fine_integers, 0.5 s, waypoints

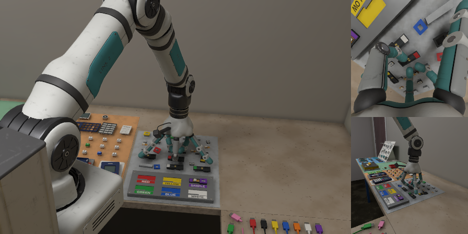R 603 -25 19, -10 -4 -99, 93 36 -11, 25, tips 0 -20 132, 111 -36 131, 12 17 133, -12 17 133, -111 -36 131. Base. Camera -356 -451 822, 77 35 -53, 44 -90 4
60292,-2505,1938,-17443,-25374,1337,2486,0,-2049,13241,11062,-3598,13122,1156,1680,13281,-1159,1679,13282,-11068,-3601,13117,0,0,0

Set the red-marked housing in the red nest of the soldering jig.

60348,-2380,761,-17449,-25386,1313,2523,0,-2067,13253,11339,-3712,12842,1181,1681,13240,-1184,1681,13240,-11340,-3713,12840,2,-7,0
